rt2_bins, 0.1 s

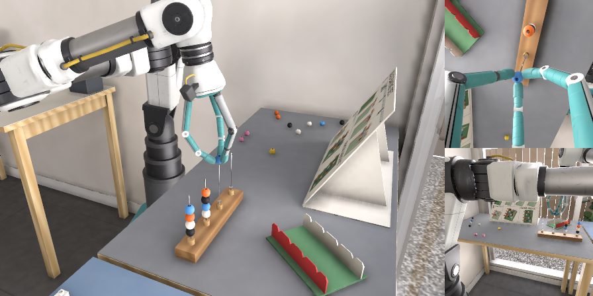R 303 -495 953, 17 5 -99, -80 58 -11, 13, tips 0 -14 199, 10 6 199, -11 6 199. Base. Camera 421 -1143 1283, -15 89 -43, 99 16 0

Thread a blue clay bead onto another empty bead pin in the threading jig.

0 128 128 120 128 128 128 255 128 128 128 128 128 128 128 128 128 128 128 128
